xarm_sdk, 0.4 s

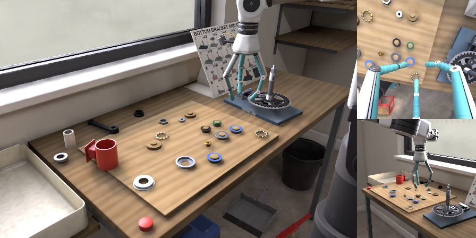R 411 -367 133, 0 0 -100, -43 -90 0, 56, tips 0 -35 200, 30 17 199, -30 17 200. Base. Camera 1 506 532, 54 -70 -46, -79 -61 0
arm.set_servo_cartesian([410.8, -366.9, 133.3, 180.0, 0.3, -25.3])
arm.set_gripper_position(271)
arm.move_thumb(0.0, -34.6, 199.6)
arm.move_index(29.6, 16.9, 199.0)
arm.move_middle(-29.7, 16.8, 199.6)
base.move(0.0, 0.0, 0.0)

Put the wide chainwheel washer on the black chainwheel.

arm.set_servo_cartesian([416.2, -277.9, 79.2, 180.1, 0.2, -25.4])
arm.set_gripper_position(272)
arm.move_thumb(0.0, -34.9, 199.4)
arm.move_index(29.5, 17.1, 199.4)
arm.move_middle(-30.0, 16.8, 199.5)
